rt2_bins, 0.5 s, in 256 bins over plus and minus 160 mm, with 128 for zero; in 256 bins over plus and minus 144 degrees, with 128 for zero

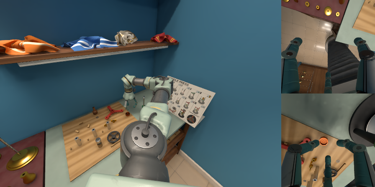R 189 -717 100, -1 0 -100, -64 77 1, 54, tips 0 -35 146, 30 17 146, -30 17 146. L 452 -29 325, 0 0 -100, 0 -100 0, 142, tips 0 82 147, 71 -41 147, -71 -41 147. Base. Head -84 32. Camera 34 -93 632, 9 -84 -53, -99 -10 0

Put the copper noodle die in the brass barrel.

0 138 132 104 128 128 128 158 128 128 128 128 128 128 128 128 128 128 128 128 128 128 128 0 128 128 128 128 128 128 128 128 128 128 128 128 128 128
